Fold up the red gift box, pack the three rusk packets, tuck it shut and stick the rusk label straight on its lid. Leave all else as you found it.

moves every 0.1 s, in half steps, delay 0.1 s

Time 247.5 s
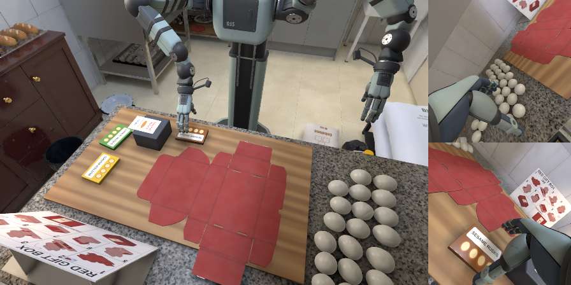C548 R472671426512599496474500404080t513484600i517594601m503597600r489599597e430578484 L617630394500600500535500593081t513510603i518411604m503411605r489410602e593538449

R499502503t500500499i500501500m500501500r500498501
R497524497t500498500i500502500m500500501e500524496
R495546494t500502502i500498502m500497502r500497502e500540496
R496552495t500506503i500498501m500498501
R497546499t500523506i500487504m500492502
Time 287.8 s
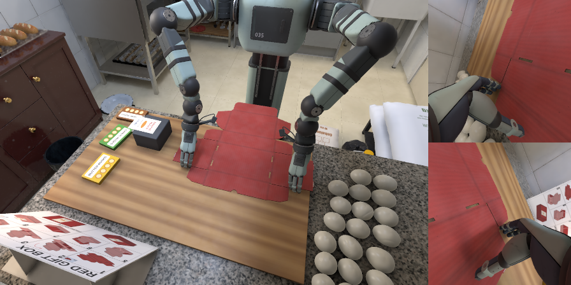C548 R473686397488598516486514402080t513489603i517589604m503590605r489590602e457582453 L570685368528596507544481588081t513510603i518416605m503410605r489410602e606577402

R512500545504506500500i501500500 L507502538503498501500i500503500
R514500540504506500500 L507502532503496501500
R512502534502506499500m500499501 L506502526i500503501
R507502521502504499500i501500500 L505502517i500504501
Rm500498501 Li501506502
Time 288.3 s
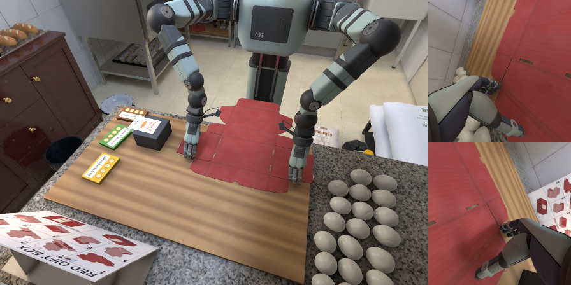C548 R475686406489598518481516403080t513489603i518589604m504592605r489590602e455580454 L571685375527596508542481589081t513510603i517416605m503410605r489410602e608576403

R502502504
Rm500496501
hold
Rm500495501 L502502504
hold
Rm500495501
R501492502502498499500t500502501i500498501m500495501r500497500 L500490500504500498500t500492501i500501500m500503500r500503500
R501468497501490497500t500505501i500495501m500493500r500493500 L493464488506498500500t500488501i500498499m500507500r500507500
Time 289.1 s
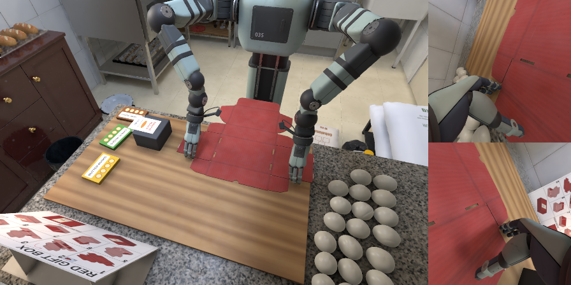C548 R476686406489598519482516403080t513490603i518589604m503588606r489590602e455580454 L571685375527596509542480589081t513509603i518420606m503411605r489410602e608576403

R515454505501478497500t500509501i500492501m500492499r500491500 L467444473512494502500t500486501i500496499m500510500r500510500
R549466540502460495500t500511501i500490501m500490500r500490500e483476522 L426448463519488503500t499487500i500496499m500511500r500510500
R583486574503448492500t500510500i500490500m500489500r500489500e479490524 L391464461526484505500t499493500m500511500r500511500
R602494594503446492500i500489500m500489500r500489500e491498510 L371478465528484506500t500493500m500511500r500511500
R609496602503450492500t500505499i500489500m500489500r500488500e503502497 L370484469526484505500t500495500i500503500m500501500r500503500e367538525
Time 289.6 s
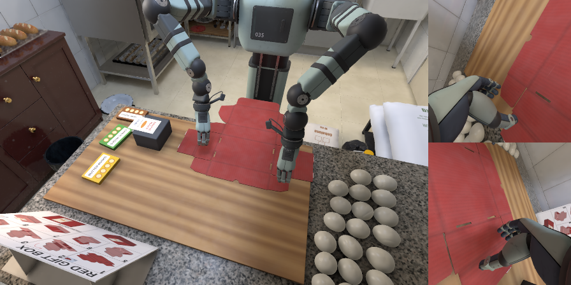C548 R488679416488598516514518403061t513503605i518576605m503576605r489576602e452575459 L553674367523594527534467588060t512493604i518416605m503425605r490424602e598573404

R609498600501454493500t500507500i500489500m500489500r500489500e510510487 L396486474522486506500t501480498i500513501m500503500r500501500e377542532
R600498595501456493500t500510500i500489500m500490500r500493500e516516480 L421488476520488507500t500498500i500502500m500502500r500502500e403556533
R591498588501456493500t500511500i500495500m500495500r500495500e516520481 L446500479518488506500i500502499m500505500r500505500e422578532
R574500573504454494500t500506500m500499500r500496500e506522489 L469520483i500502499m500504500e449584528
R551508555504460494500t501512498i500491498m500495499r500497500e498528496 L488536488503498501500i500508500e472580520
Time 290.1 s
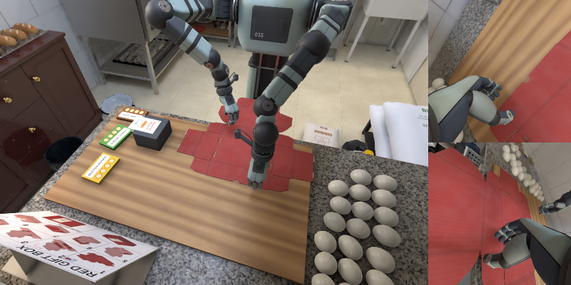C548 R515678441488598513555517418036t513513605i518562606m503562605r489563602e455577456 L529673361515587547526451583048t513487604i518422605m503431605r490430602e569587411

R527526534502476495500t500500499i500498500m500499500 L499534492i500506500e486564514
R510540520t500502500m500499500 L501520497i500506500e491542510
R504538509500500500500 L503508501i500505500e498522505
R501530502 Lt501484498i500508500m500505499e501510502
R503520501 L506500504t500500501i500502500m500501500
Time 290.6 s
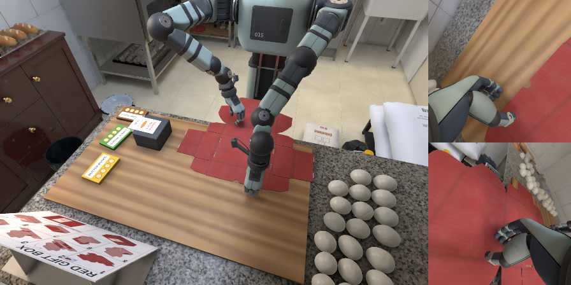C548 R520686447488599512567517428030t513517604i518560605m503561605r489561602e454587455 L528680359515587548525450583044t513489604i518431605m503432605r490432602e565600415

R502510499 L508502508t500502500m500499500
R502504499 L510510520
L513514531t500504500
R501500502 L515510537
R500488500 L515504537
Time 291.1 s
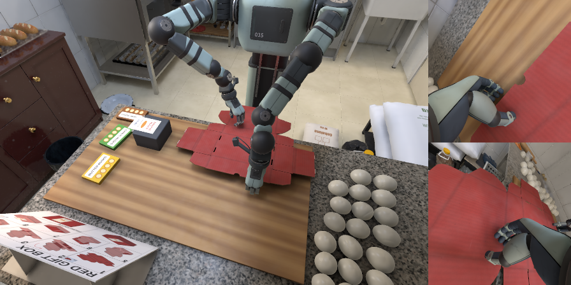C548 R520688447489599512567517428030t513518605i518560605m503560605r490561602e454590455 L530682364515587547525450583043t513488604i518433605m503432605r490432602e567595413

R499458498r500501500 L511500532
R501438480503492501500 L508498525
R504456442505474502500
R510482398510460502500 L504498505
R514492362512454502500
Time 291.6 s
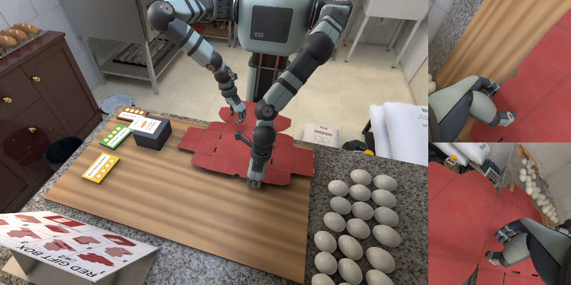C548 R520679438486598513575519437030t513518605i518560605m503561605r490561602e456579454 L531682370515587547525451583044t513489604i518432605m503432605r490432602e572587410

R518494354512456502500e569498452
R516494392509460501500
R511500437506468500500
R505514474503482501500
R502530495
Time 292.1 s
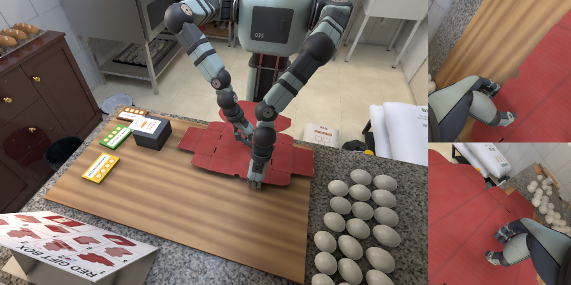C548 R523679410480597516592524470030t513518605i518560605m503561605r490562602e473578443 L532683369515587547525450583044t513489604i518432605m503432605r490432602e572587410

R500542500
R501544502
R501526502
hold
Ri500503501m500504502 Lr500502499
